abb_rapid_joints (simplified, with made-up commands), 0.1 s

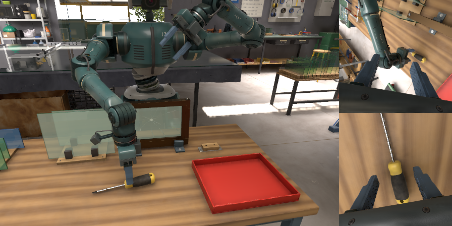R joints 80 12 -99 43 -88 75 -65, 609 -139 815, 0 1 -100, -99 -12 0, 62. L joints 100 38 -72 99 116 -70 72, 459 23 1176, 10 -70 -71, -10 70 -71, 55. Torso joints 378. Base. Camera 1179 -109 1279, -90 16 -41, 18 98 1
T_ROB_R: MoveAbsJ [80.2,12.3,-98.9,43.4,-88.3,75.5,-65.3], v10, fine, tool0;
T_ROB_R: g_MoveTo 62.2;
T_ROB_L: MoveAbsJ [100.0,38.4,-71.7,98.5,115.9,-69.7,72.1], v10, fine, tool0;
T_ROB_L: g_MoveTo 55.1;
Set_torso [377.8];
Set_base [0.0,0.0,0.0];

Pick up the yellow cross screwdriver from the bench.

T_ROB_R: MoveAbsJ [77.5,10.6,-99.2,39.6,-88.8,73.2,-67.2], v200, fine, tool0;
Set_base [-0.1,0.0,0.0];
